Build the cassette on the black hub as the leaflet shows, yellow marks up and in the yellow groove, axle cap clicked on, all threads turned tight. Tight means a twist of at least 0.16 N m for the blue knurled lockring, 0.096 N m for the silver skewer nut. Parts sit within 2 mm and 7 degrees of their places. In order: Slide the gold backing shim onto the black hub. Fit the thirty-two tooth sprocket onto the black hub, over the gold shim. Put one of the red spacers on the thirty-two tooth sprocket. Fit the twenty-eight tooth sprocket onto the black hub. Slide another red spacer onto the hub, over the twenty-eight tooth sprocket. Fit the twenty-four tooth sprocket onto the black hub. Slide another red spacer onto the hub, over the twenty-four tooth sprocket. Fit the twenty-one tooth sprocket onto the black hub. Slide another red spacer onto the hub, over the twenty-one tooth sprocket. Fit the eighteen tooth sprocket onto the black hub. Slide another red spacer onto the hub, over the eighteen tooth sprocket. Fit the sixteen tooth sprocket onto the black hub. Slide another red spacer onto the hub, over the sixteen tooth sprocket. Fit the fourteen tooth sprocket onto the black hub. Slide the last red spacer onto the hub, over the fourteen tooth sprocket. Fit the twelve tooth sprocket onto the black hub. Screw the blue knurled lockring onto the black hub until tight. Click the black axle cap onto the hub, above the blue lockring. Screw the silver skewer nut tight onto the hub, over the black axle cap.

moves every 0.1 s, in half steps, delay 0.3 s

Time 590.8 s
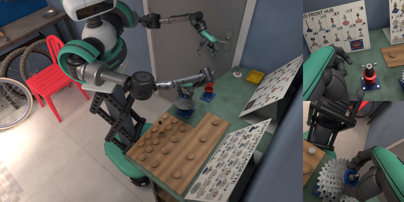C548 R527714447499600501433499574036t511522624i524571625m506576625r490540564l479539557e476645402 L562683494480590462412500547040t515491617i515415618m506457575r491460566l479461560e488665576

R498500500500616498500t507512498r500500497l500500498e446456424
R496500499502598498500e462440449
R494502499504572499500r500501497l500500498
R494502501502554500500
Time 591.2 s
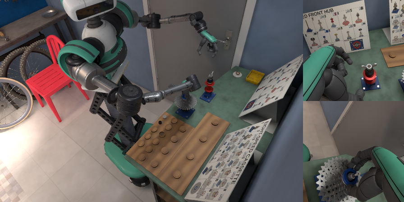C548 R527714447500600501495499600035t509524623i525572626m507576626r490540561l479540555e464642381 L562683494480591462412500547040t515491617i515415618m506457575r491460566l479461560e488665576

R494502501500550500500e507434507
R496502501500548500500r499501499l500501499e513434518
R496504501500546500500e508456513
R495504503502546502500e498500498
